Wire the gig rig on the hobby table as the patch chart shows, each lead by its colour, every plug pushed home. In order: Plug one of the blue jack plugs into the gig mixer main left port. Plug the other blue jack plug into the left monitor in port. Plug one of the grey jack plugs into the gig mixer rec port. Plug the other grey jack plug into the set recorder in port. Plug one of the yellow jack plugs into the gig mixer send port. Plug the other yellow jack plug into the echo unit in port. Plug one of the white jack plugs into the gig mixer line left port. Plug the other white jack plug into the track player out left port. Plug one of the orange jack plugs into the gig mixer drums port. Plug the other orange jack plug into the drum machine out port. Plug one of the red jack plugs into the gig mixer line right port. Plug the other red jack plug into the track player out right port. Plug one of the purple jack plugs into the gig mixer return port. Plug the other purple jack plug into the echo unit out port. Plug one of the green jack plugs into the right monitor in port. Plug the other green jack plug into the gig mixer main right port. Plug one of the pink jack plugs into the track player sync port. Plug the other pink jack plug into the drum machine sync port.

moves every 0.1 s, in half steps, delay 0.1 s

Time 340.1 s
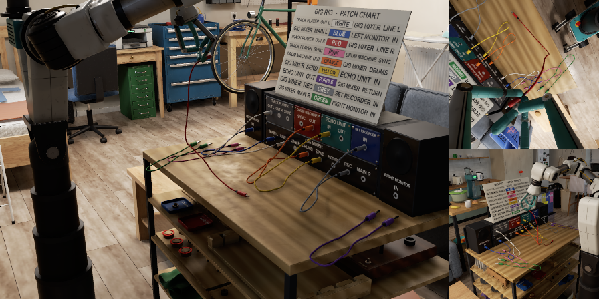C518 R480562643528594518420513558028t500490675i462479622m494505672e496493546

R524558526503504501500
R561576496
R586588479500504500500
R595594471
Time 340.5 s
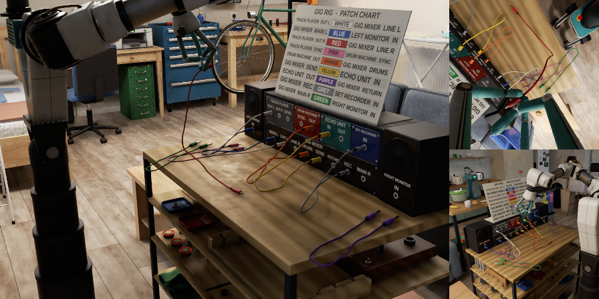C518 R487573645528594518421512560028t500490675i462479622m494505672e499501546

R597596471501504497500e517570446
R597596471501504497500e513564446
R598596472501504497500e510562450
R600594476502504499500e508562458
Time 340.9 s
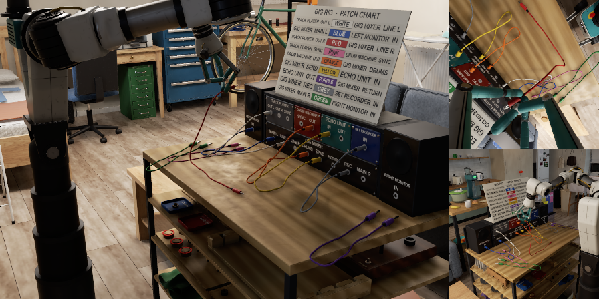C518 R504589640529594517422512562028t500490675i462479622m494505672e501511538

R601592487502504499500e507560474
R597586496e505550488
R570560500e504540498
R537532501501502497500e502524499
